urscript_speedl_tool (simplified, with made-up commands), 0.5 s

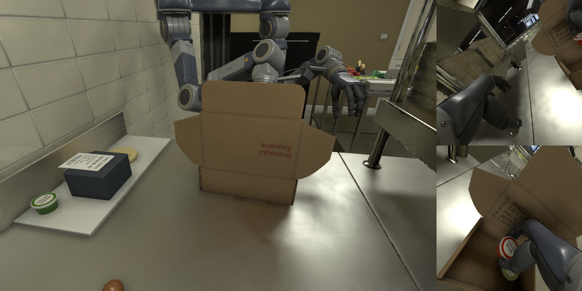R 112 275 527, -1 100 1, -32 0 -95, 42, tips 15 17 124, 24 73 125, 6 73 125, -10 43 56, -22 42 51. L 394 237 668, 3 91 -42, -7 42 91, 72, tips 15 -4 125, 24 -90 125, 6 -90 125, -10 -40 66, -21 -39 60. Base. Camera 404, 0 46 89, 100 0 0

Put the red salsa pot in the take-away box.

right: speedl(in_tool([0.089, -0.004, 0.146, 0.00, 0.00, -0.11]), a=5)
right: rq_move(184)
right: set_thumb([0.000, 0.000, 0.000])
right: set_index([0.000, 0.000, 0.000])
right: set_middle([0.000, 0.000, 0.000])
right: set_ring([0.000, 0.000, 0.000])
right: set_little([0.000, 0.000, 0.000])
left: speedl(in_tool([-0.002, 0.001, 0.000, 0.00, 0.00, 0.00]), a=5)
left: rq_move(66)
left: set_thumb([0.000, 0.000, 0.000])
left: set_index([0.000, 0.000, 0.000])
left: set_middle([0.000, 0.000, 0.000])
left: set_ring([0.000, 0.000, 0.000])
left: set_little([0.000, 0.000, 0.000])
set_base([0.000, 0.000, 0.000])
